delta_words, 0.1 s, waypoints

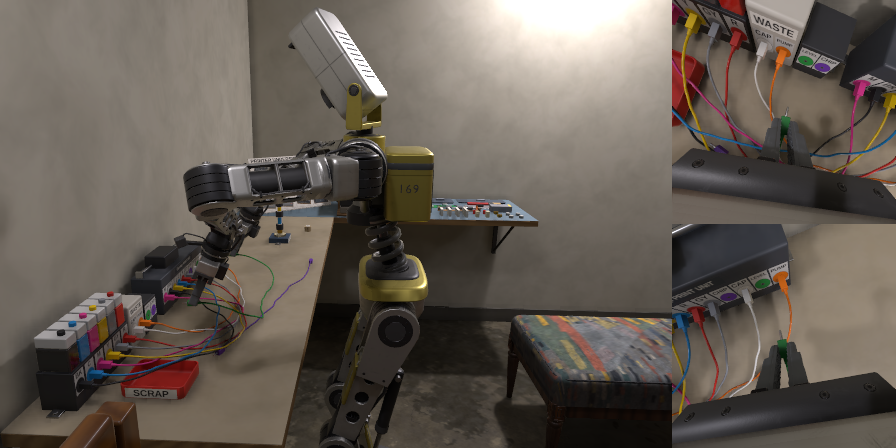R -326 486 1472, -41 91 7, 17 0 99, 11. L -347 485 1093, -42 91 -3, -8 0 100, 11. Base. Camera 579, 0 26 97, 100 -1 0

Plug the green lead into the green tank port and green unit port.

R left 45 down 22 ccw 6 close 11 L left 45 down 23 away 5 cw 6 close 11 B501500500
